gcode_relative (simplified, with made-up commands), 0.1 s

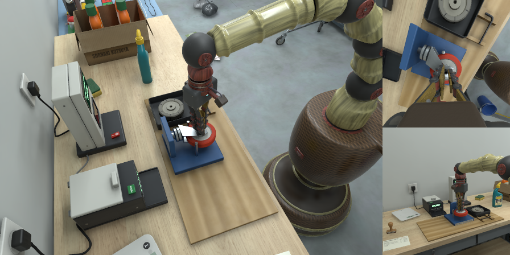R 699 0 117, -1 0 -100, -91 -42 1, 9. Camera 890 508 754, -19 -61 -77, -94 33 -3

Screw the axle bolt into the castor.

G91 G1 X0.0 Y0.0 Z0.0 A-0.1 B-0.1 C-12.7 S6.6
